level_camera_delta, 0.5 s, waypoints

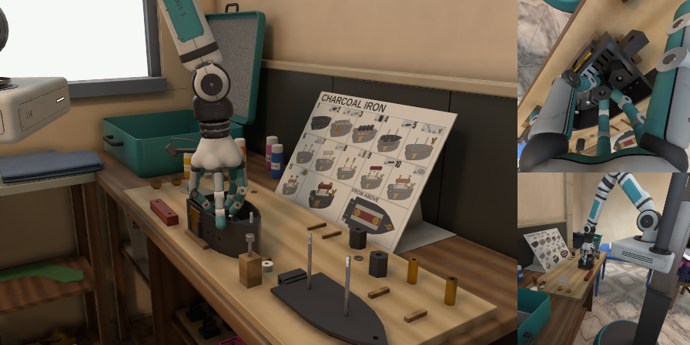R -77 348 921, 5 100 2, 93 -5 37, 26, tips 0 -23 146, 113 -37 129, 11 15 148, -12 17 150, -113 -37 129. Base. Camera 428, 0 29 96, 100 1 0

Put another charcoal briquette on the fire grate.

R500500500500500500503t500498500i500501501m500501500r499502500l500500500 B500500500
